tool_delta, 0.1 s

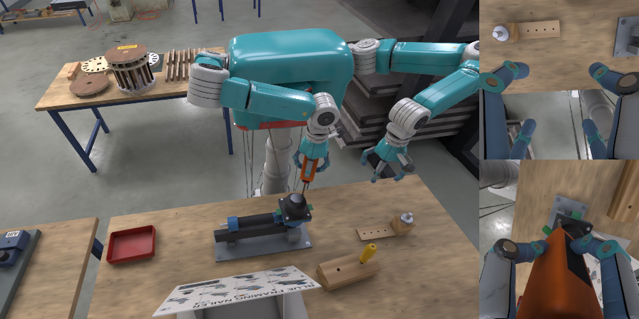R 185 610 527, -1 100 -1, -35 -1 -94, 35, tips 0 -23 122, 24 0 122, 0 25 122, -24 0 122. L 413 638 532, 0 100 0, -66 0 -75, 85, tips 0 50 124, 49 0 123, 0 -49 123, -49 0 123. Base. Camera 962, -4 73 68, 100 5 0

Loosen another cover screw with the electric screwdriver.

R499500507500499500485t500531480i458502467m500457467r542500467 L501501500500500500501t500500500i500500500m500500500r500500500 B500500500
